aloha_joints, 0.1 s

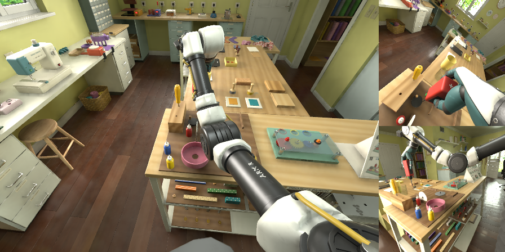R joints 64 8 68 -3 -94 16, 669 -326 271, 4 7 -100, 93 -37 1, 36, tips 14 21 124, 23 71 126, 6 72 125, -10 43 56, -22 42 51. Torso joints 390. Base. Head -23 42. Camera 77 -37 617, 67 -28 -69, -39 -92 0
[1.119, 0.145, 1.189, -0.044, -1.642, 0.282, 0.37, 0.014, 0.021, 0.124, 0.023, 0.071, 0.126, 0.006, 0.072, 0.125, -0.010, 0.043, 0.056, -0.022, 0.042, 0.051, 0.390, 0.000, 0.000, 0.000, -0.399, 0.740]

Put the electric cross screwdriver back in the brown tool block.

[1.158, 0.052, 1.133, -0.165, -1.637, 0.363, 0.22, 0.018, 0.055, 0.112, 0.021, 0.054, 0.121, 0.005, 0.057, 0.120, -0.011, 0.043, 0.056, -0.022, 0.042, 0.051, 0.391, 0.000, 0.000, 0.000, -0.399, 0.739]
